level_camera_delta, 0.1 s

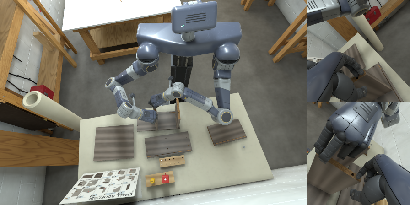R -91 973 314, 4 100 -1, 100 -4 3, 15, tips 15 24 124, 16 65 125, 6 44 75, -10 40 66, -22 39 60. L -57 975 417, -6 100 1, 100 6 4, 28, tips 15 -25 124, 23 -66 125, 7 -69 125, -10 -40 66, -22 -39 59. Base. Camera 2031, -7 91 40, 100 8 0

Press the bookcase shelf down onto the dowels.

R497518500501500504511t500500500i499521503m500500500r500500500l500501500 L503521500500500493509t500500500i502488502m499495503r500500501l500500500 B500500500
